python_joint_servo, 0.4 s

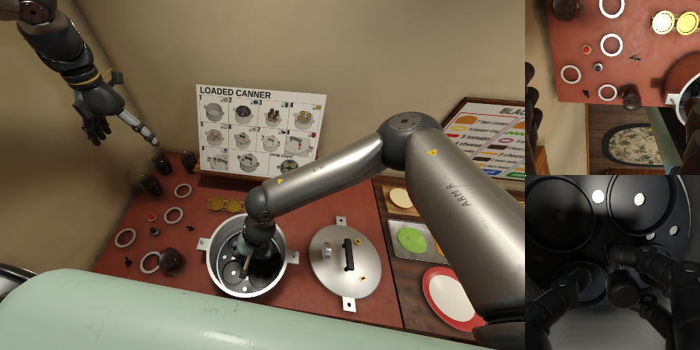R joints 86 -3 -120 109 -55 -16 112, 312 85 906, 0 14 -99, 6 99 14, 43, tips 0 -29 145, 23 7 141, 0 31 143, -23 10 141. L joints -17 136 10 111 -60 36 -138, 461 426 1223, 0 0 -100, 0 -100 0, 126, tips 0 76 145, 23 -74 147, 0 -74 147, -23 -74 147. Torso joints 869. Base. Camera 128 15 1587, 59 9 -80, 16 -99 0
right.servo_j([1.500, -0.053, -2.091, 1.908, -0.959, -0.286, 1.947])
right.gripper.move(0.043)
right.move_thumb(0.000, -0.029, 0.145)
right.move_index(0.023, 0.007, 0.141)
right.move_middle(0.000, 0.031, 0.143)
right.move_ring(-0.023, 0.010, 0.141)
left.servo_j([-0.298, 2.373, 0.177, 1.933, -1.049, 0.620, -2.409])
left.gripper.move(0.126)
left.move_thumb(0.000, 0.076, 0.145)
left.move_index(0.023, -0.074, 0.147)
left.move_middle(0.000, -0.074, 0.147)
left.move_ring(-0.023, -0.074, 0.147)
torso.move(0.869)
base.move(0.000, 0.000, 0.000)

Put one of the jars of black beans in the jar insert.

right.servo_j([1.585, -0.027, -2.003, 2.002, -1.044, -0.225, 2.028])
right.gripper.move(0.045)
right.move_thumb(0.000, -0.030, 0.145)
right.move_index(0.023, 0.021, 0.147)
right.move_middle(0.000, 0.032, 0.146)
right.move_ring(-0.023, 0.024, 0.146)
left.servo_j([-0.297, 2.373, 0.177, 1.934, -1.049, 0.620, -2.408])
base.move(0.000, 0.000, -0.001)
